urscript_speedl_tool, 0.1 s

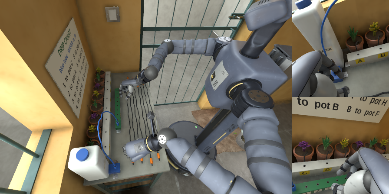R -94 583 508, -24 92 -30, -90 -10 43, 8, tips 15 30 124, 15 63 125, 6 43 74, -9 40 66, -21 39 60. L -33 617 222, -17 95 27, 92 6 38, 9, tips 15 -30 124, 16 -64 125, 6 -44 74, -10 -41 66, -22 -39 59. Base. Camera 751, 4 75 66, 100 -6 0

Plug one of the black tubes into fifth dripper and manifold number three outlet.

speedl(in_tool([-0.154, 0.077, -0.045, 0.01, -0.58, -0.30]), a=5) # right
rq_move(234) # right
set_thumb([0.000, 0.000, 0.000]) # right
set_index([0.000, 0.000, 0.000]) # right
set_middle([0.000, 0.000, 0.000]) # right
set_ring([0.000, 0.000, 0.000]) # right
set_little([0.000, 0.000, 0.000]) # right
speedl(in_tool([-0.023, 0.013, 0.058, 0.04, -0.63, 0.13]), a=5) # left
rq_move(232) # left
set_thumb([0.000, 0.000, 0.000]) # left
set_index([0.000, 0.000, 0.000]) # left
set_middle([0.000, 0.000, 0.000]) # left
set_ring([0.000, 0.000, 0.000]) # left
set_little([0.000, 0.000, 0.000]) # left
set_base([0.000, 0.000, 0.00])
